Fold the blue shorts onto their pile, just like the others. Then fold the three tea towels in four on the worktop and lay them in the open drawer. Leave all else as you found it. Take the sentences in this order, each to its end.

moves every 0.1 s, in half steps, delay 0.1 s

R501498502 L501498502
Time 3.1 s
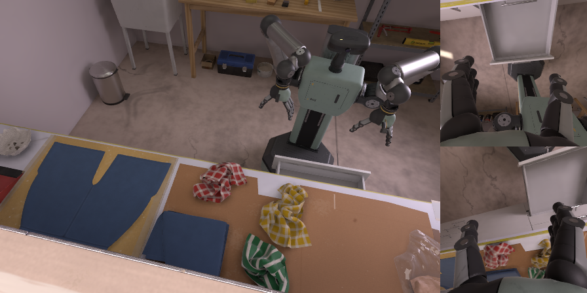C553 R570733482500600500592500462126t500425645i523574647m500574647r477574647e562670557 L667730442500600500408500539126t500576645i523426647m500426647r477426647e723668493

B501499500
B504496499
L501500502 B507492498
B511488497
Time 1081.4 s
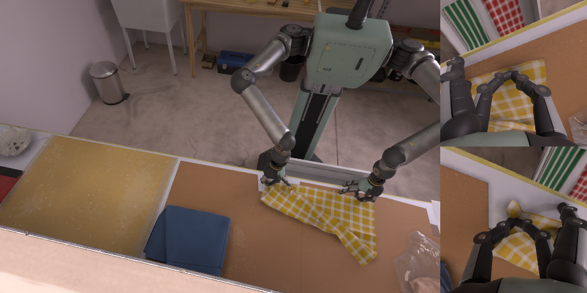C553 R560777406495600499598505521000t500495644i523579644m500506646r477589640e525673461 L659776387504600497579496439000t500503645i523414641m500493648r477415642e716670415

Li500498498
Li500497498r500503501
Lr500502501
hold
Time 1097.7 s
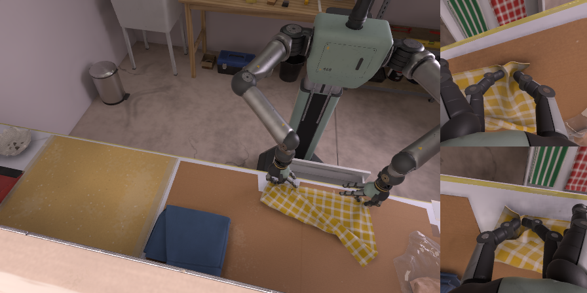C553 R566777408498600500600502499000t500503641i523596634m500520644r477596635e525675460 L661776383498600501584502446015t500508645i523397629m500475647r477397629e719670416

Ri500493504r500493504 Lt500495497i500501501m500511497r500501501
Rt500516490i500493504r500494504 Lt500488493i500504503m500525491r500505505
Ri500493504m500469486r500493504 Lt500482488i500506505m500536483r500506505
Ri500494503r500493504 Lt500482488i500506505m500533483r500506505
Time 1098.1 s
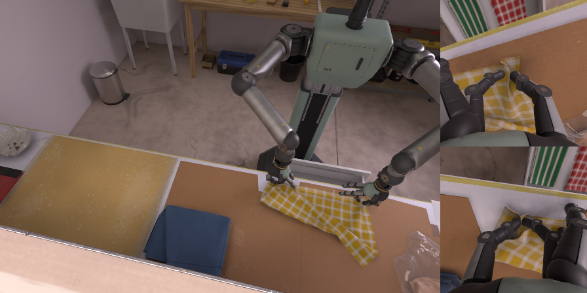C553 R566777408498600500600502499000t500504641i523588640m500520644r477588640e525675460 L661777383498600501584502446002t500501643i523398630m500481645r477399630e719671416

Ri500494503r500496502 Lt500483490i500506505m500527486r500506505
Ri500495503r500497501 Li500506505r500506505
Ri500496502r500497501 Li500507505r500507505
Rr500497501 Li500507504
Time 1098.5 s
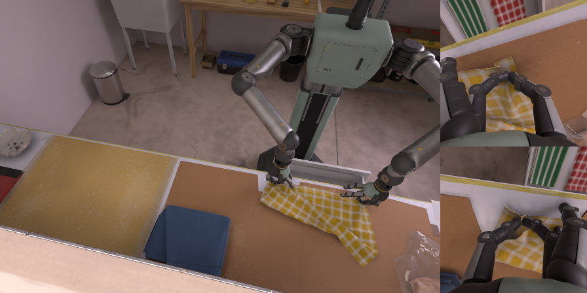C553 R566777408498600500600502499000t500504641i523581643m500520644r477582643e525675460 L662777383498600501584502446000t500498641i523406636m500487644r477406636e719671416

Ri500498501r500497501 Li500507504m500528485
Li500507504r500503502
Li500507504r500504502
Rr500498501 Li500507504
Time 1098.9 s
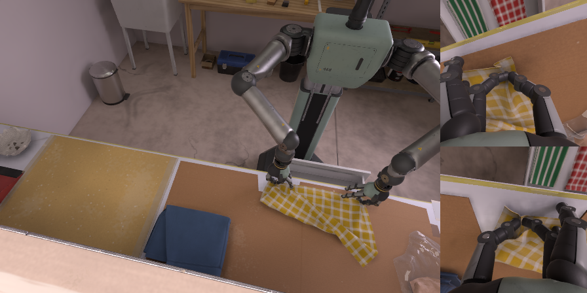C553 R566777408498600500600502499000t500504641i523578645m500520644r477579644e525675460 L662777383499600501584502446000t500498642i523414641m500487644r477411640e719671416

Li500506503
Lr500504502
Lr500504502
Lr500504502
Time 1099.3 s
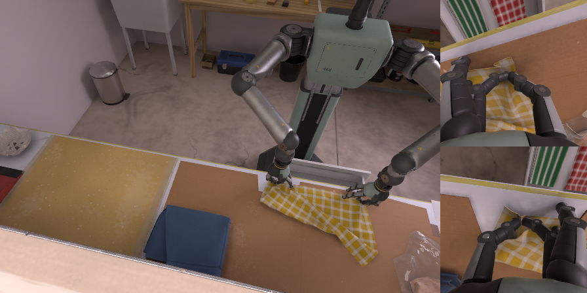C553 R566777408498600500600502499000t500504641i523578645m500520645r477579644e525675460 L662777383499600501584502446000t500498642i523421645m500487644r477416643e719671416

Lr500503502
Lr500503501
hold
Lr500501500
Lr500501500
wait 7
L498500501
hold
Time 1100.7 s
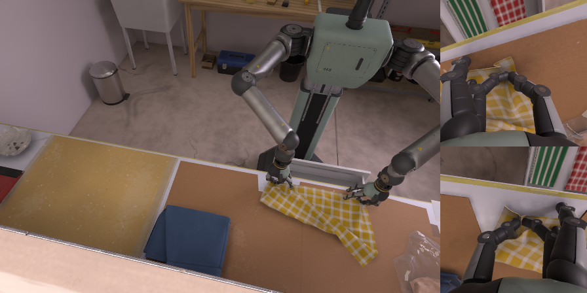C553 R566777408498600500600502499000t500504641i523578645m500520645r477579644e525675460 L662777383499600501584502446000t500498642i523422645m500487644r477422645e719671416

hold
L501498502
hold
L501498502
R499498502 L501496502
R499496502 L501494502
R499494502 L499492502
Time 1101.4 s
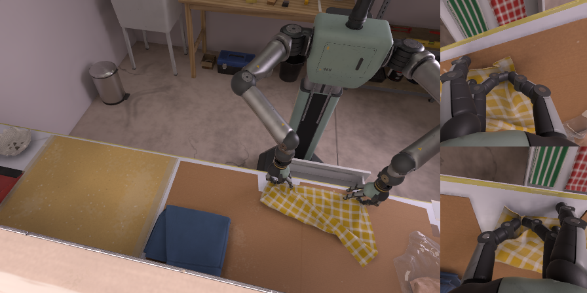C553 R566777408498600500600502499000t500503642i523577645m500520645r477579645e525675460 L662777383499600501584502446000t500498642i523422645m500487644r477422645e719671416

R501492502 L499492502
R501490502t500517489 L501492502
R501488502 L501490502t500504503i500476484m500498503r500475484
R501488502 L501486502m500500503
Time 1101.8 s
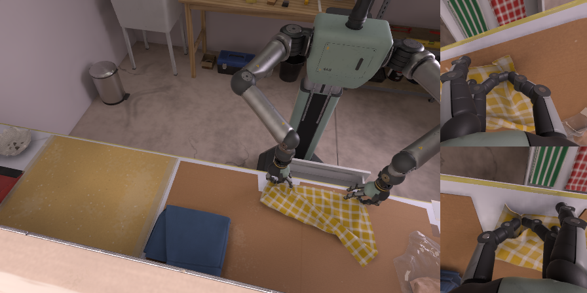C553 R565776408497600500600503499000t500503642i523577645m500520645r477578645e525674460 L662775383499600501584502446000t500498642i523421645m500487644r477422645e719670416

R501484502 L501484502m500501502
R499482502 L501482504m500504500
R499478502 L501480504m500506500
R501482502 L501482502
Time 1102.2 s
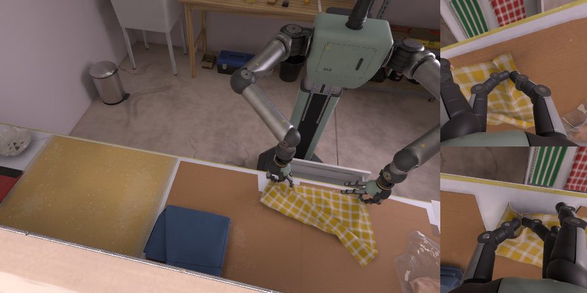C553 R565772408497600500600503499000t500503642i523577645m500520645r477578645e524672461 L662772383499600501584502446000t500502645i523398630m500486647r477398630e720668416

Lm500506499
Lt500503500m500507499
Lm500508499
R501498502 L501498502t500503500m500504499
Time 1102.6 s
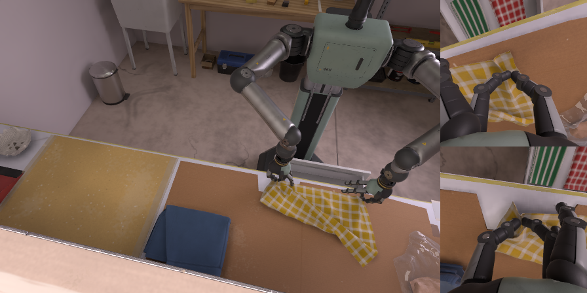C553 R565771408497600500600503499000t500503642i523577645m500520645r477578645e524671461 L662770383499600501584502446000t500505645i523398629m500491648r477398629e721667416

Lt500511501m500493500
Lt500522500m500480499
Lt500525499m500476499
Lt500522499m500481499
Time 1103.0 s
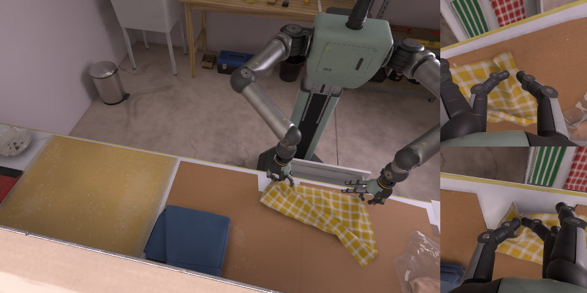C553 R565771408497600500600503499000t500503642i523577645m500520645r477578645e524671461 L662770383499600501584502446020t500518646i523398629m500480647r477398629e721667416

hold
hold
hold
hold
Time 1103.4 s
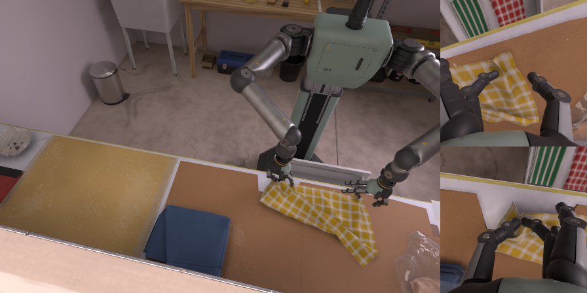C553 R565771408497600500600503499000t500503642i523577645m500520645r477578645e524671461 L662770383499600501584502446052t500536645i523398629m500466647r477398629e721667416

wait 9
L497498505500498500500t500497500m500503500
L495498506498496501500t500495500m500505500
L492498509498494501500t500495500m500505500
L490498509500492500500t500497499m500504499
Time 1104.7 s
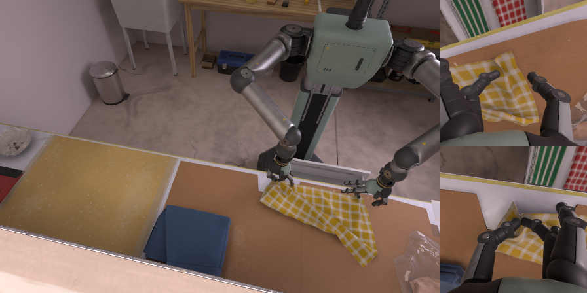C553 R565771408497600500600503499000t500503642i523577645m500520645r477578645e524671461 L661770383498600501585502447047t500533645i523398629m500469647r477398629e721667416

L490500509500490500500t500490498i500502502m500515497r500504503
L490500509500488500500t500498500i500499500m500502500r500499500
L490500509500490500500t500492499i500502502m500509498r500502502
L490500509500490500500t500502501i500499499m500494502r500498499
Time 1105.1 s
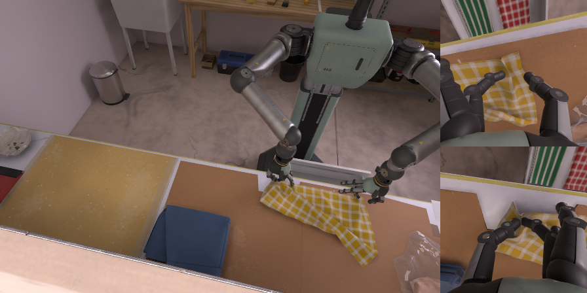C553 R565771408497600500600503499000t500503642i523577645m500520645r477578645e524671461 L659770385498600501589502454033t500528644i523398629m500477645r477399630e720668416

L488502510500490500500m500495501
L488504510500490500500
L490506507500490500500
L493508506500490500500
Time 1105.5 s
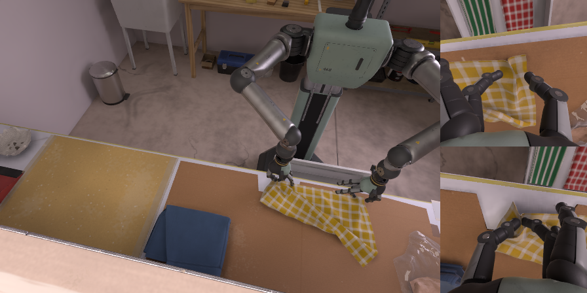C553 R565771408497600500600503499000t500503642i523577645m500520645r477578645e524671461 L656771386498600501592502461038t500529645i523397629m500473646r477397629e718669416

L497514503
L501518502
L503518503
L501514502
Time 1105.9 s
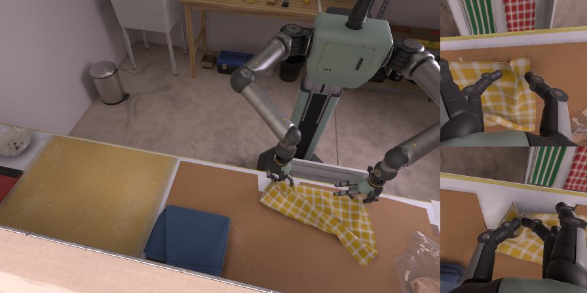C553 R565771408497600500600503499000t500503642i523577645m500520645r477578645e524671461 L656775387498600501593502464039t500529645i523397629m500472646r477397629e717672416

hold
L499500502
Lt500501500
hold
Lt500498500m500501500
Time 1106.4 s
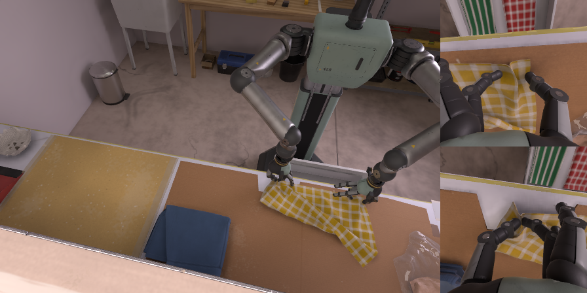C553 R565771408497600500600503499000t500503642i523577645m500520645r477578645e524671461 L655776387498600501593502464040t500529645i523397629m500472646r477397629e717673415

Lt500495500m500505500
hold
Lt500495500m500505500
Lt500495500m500505500
Lt500495500m500505500
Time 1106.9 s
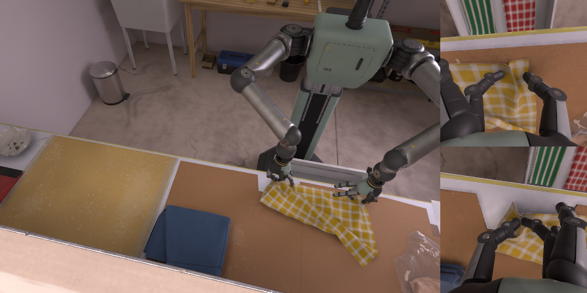C553 R565771408497600500600503499000t500503642i523577645m500520645r477578645e524671461 L655776387499600501593502464031t500525645i523397629m500477646r477397629e717673415

Lt500495500m500505500
Lt500495500m500505500
Lt500495500m500505500
Lt500495500m500505500
